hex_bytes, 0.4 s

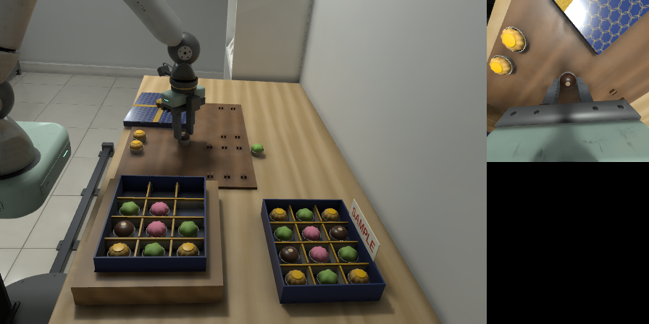R -119 486 919, 0 100 0, 64 0 77, 33. Base. Camera 528, 4 52 85, 100 -8 0

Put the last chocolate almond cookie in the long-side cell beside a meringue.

7FA7FE668800800800B95800800800
